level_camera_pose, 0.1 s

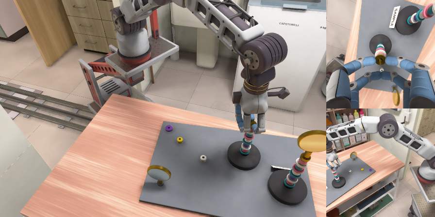R 208 574 475, 2 100 0, 2 0 -100, 18, tips 19 -17 131, 18 17 130, -18 6 130, -18 -6 130. Base. Camera 1607, -5 71 70, 100 7 0
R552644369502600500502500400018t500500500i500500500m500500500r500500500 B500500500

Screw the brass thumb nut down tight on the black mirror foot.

R552644369501600500496500400003t500504499i500493498m500497498r500503498
